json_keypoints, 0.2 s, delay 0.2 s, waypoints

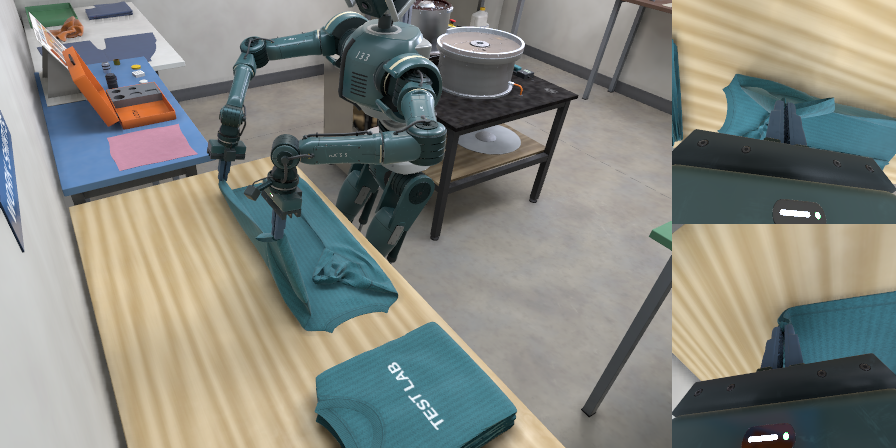R 535 -76 873, 25 2 -97, -97 -8 -25, 5. L 494 437 1016, 15 3 -99, 17 -99 0, 4. Base. Camera 718 1329 1751, -30 -73 -61, -93 37 2
{"right": {"points": [505.6, -79.2, 989.2, 547.4, -75.4, 876.1, 523.5, -77.3, 869.9]}, "left": {"points": [476.2, 433.6, 1134.8, 495.9, 425.2, 1016.2, 492.0, 448.4, 1016.2]}, "base": [0.0, 0.0, 0.000]}

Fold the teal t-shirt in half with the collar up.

{"right": {"points": [492.8, -83.1, 985.8, 540.3, -78.7, 874.9, 515.1, -80.8, 867.2]}, "left": {"points": [447.3, 428.5, 1129.8, 467.3, 419.1, 1011.1, 463.1, 445.1, 1011.3]}, "base": [0.2, 0.2, 0.000]}
